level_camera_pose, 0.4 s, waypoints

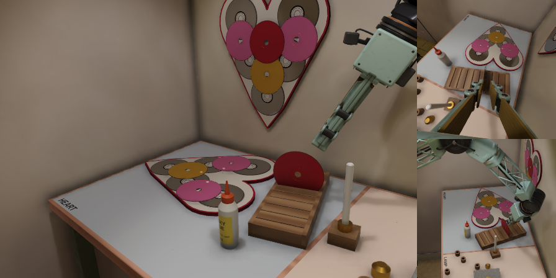R 246 247 688, -46 87 20, 45 4 89, 20. Camera 411, -2 32 95, 100 6 0
R561562422454587520545504589020

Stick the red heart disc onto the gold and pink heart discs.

R560563422
